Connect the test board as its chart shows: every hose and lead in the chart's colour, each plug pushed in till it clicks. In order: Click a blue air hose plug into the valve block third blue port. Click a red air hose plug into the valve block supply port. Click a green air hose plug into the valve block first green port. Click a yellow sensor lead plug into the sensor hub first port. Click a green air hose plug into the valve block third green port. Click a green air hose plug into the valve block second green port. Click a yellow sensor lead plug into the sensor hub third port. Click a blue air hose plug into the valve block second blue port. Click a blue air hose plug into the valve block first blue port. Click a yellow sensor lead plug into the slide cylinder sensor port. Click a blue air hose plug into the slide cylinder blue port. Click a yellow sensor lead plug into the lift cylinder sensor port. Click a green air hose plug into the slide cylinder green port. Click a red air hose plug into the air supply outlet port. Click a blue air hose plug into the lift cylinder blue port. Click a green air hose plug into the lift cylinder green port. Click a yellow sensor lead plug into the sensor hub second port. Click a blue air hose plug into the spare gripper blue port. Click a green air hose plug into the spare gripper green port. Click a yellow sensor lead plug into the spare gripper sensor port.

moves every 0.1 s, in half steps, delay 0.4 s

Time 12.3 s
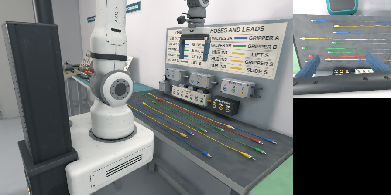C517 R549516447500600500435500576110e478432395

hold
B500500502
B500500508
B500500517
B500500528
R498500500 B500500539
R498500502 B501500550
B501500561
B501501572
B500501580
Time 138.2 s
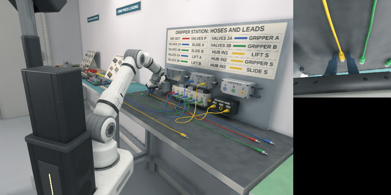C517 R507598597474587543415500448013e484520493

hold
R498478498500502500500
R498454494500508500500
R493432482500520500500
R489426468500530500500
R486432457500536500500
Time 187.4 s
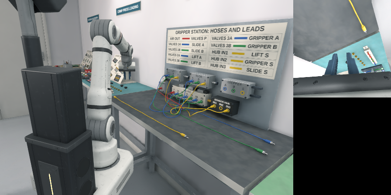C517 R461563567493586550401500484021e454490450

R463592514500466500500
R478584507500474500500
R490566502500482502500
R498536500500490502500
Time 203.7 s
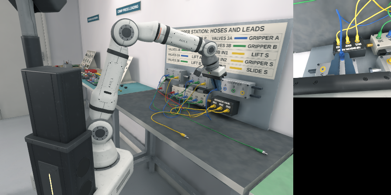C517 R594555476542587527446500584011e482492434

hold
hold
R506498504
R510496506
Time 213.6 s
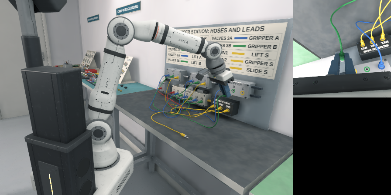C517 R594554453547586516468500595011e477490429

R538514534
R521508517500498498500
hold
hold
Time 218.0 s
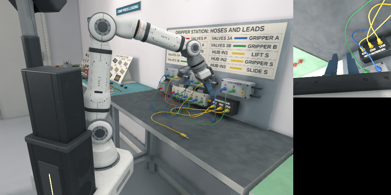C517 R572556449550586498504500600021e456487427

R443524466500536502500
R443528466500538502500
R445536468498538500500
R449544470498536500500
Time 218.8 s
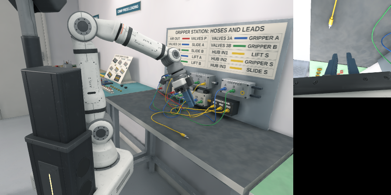C517 R548567434542586472556500583021e442487422

R490576494500528500500
R494562498500520500500
R498536500500510500500
R498512500
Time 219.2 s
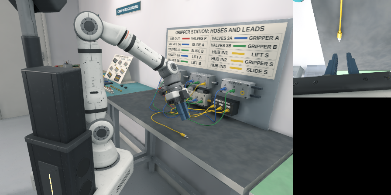C517 R543583431533587462576500565021e450487425

hold
hold
R502518498
R504534498
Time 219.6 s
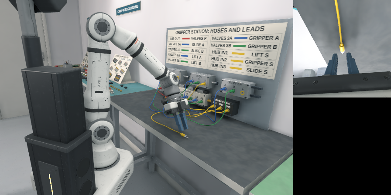C517 R543592431529586459581500558021e457487428

R504536498502500502500
R502526500
R500514500
R500506500
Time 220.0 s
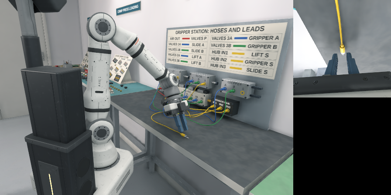C517 R543595431529586459581500558021e459487429

hold
R498500500500500500479
hold
hold
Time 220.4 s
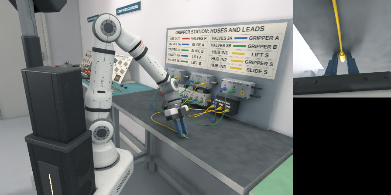C517 R543599431529587460581500558021e462487429

hold
hold
hold
hold
hold
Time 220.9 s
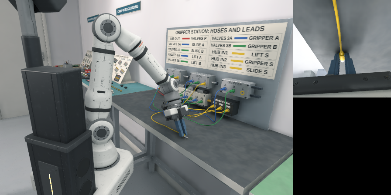C517 R543599431529587460581500558011e462487429

R502478500500498500500
R504452500500492500500
R508424500500480500500
R512412501500468500500
R516410503500464500500
R520416505500462500500
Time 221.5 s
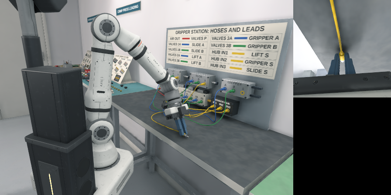C517 R543594431530587461580500560011e458487428

R528426509500462500500
R536434510500462500500
R547444514500462500500
R555454518500462500500
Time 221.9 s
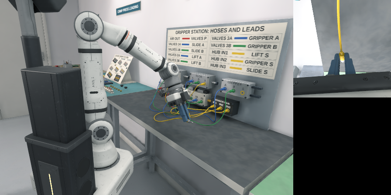C517 R547576432538587469562500578011e445487423

R559466521500462500500
R563474523500462498500
R565480525502462498500
R565484525502462500500
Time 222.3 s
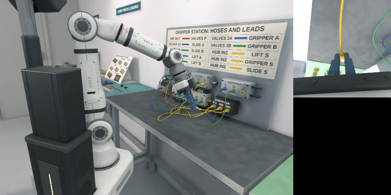C517 R556564435545587481539500592011e444487423

R565486525500462500500
R565488525500462500500
R567488525500462500500
R569488527500460498500
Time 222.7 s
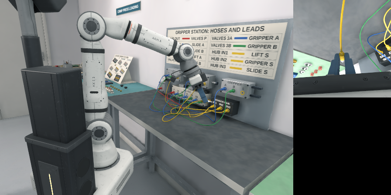C517 R569559440548587495512499599011e453487426

R569488527500460498500
R569488529502462500500
R573490531502462500500
R576492535500462500500
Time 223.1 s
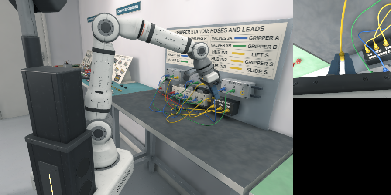C517 R583556445548588508484500599011e466488427

R576500541500464498500
R574508543500468498500
R562514537500480500500
R545514528500492500500
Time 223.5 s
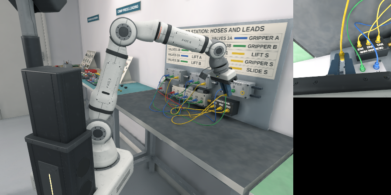C517 R598554452543588521457499590011e483492429

R523508517
hold
hold
R500498498
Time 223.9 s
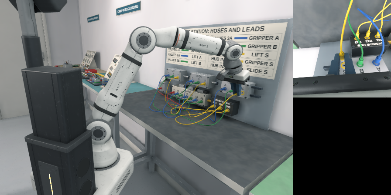C517 R612556460539588527443500582011e498498431

hold
R502498500
R502496504502498498500
R506494508
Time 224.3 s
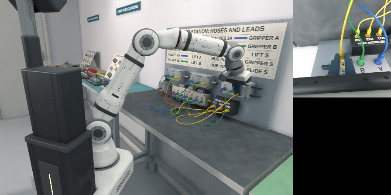C517 R613557460540588528443500582011e499499432

R506496506
R508498506
R508500506
R508500508
R515500511500500500500
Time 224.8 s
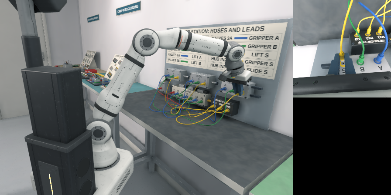C517 R613556461540587529443500582011e499499432

R521498513
R523498513
R521500513
hold
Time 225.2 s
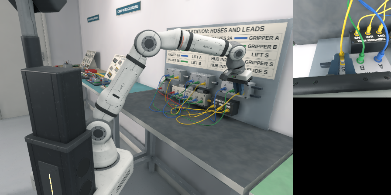C517 R615556462539587528442499582011e502501433

R510500506
R502498500
R498498498
hold
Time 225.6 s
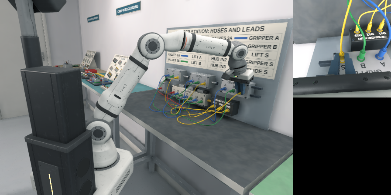C517 R617556464538588528442499582011e504502433

R498498498
hold
hold
R498498498500500500510
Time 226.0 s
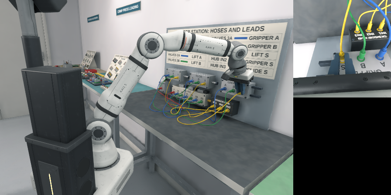C517 R617556464540587528443499582011e503501433

R500498500
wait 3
R498498498
R485486489
R469468479
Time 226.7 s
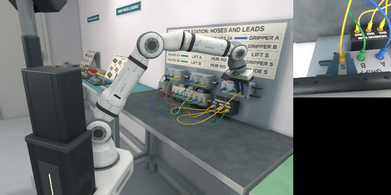C517 R617556464540587529443499582021e503501433

R450450466
R436442455500500500539
R426440447
R424440447
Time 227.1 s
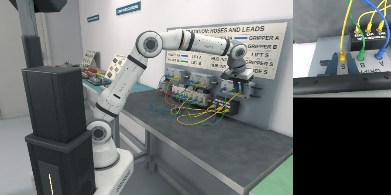C517 R614553462540587529443499582021e500499432

R428444449
R434450453
R446460462
R461472474
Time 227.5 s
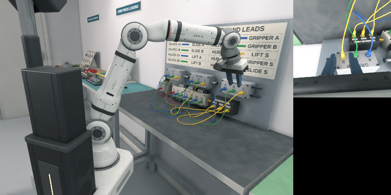C517 R599541452540587529443500582040e484492428

R479486487
hold
hold
R502500500
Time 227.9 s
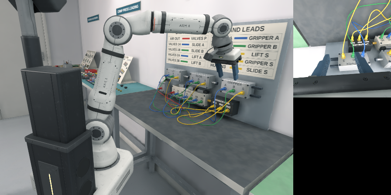C517 R587532443540587529443500582060e473489425

hold
hold
hold
hold
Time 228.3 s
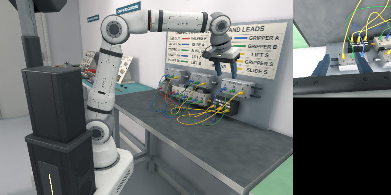C517 R586532443540587529443500582060e472489425

hold
hold
hold
hold
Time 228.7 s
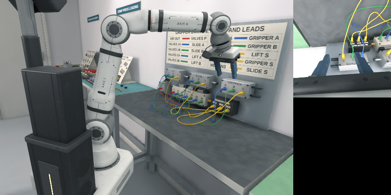C517 R586532443540587528443500582060e472489425

hold
hold
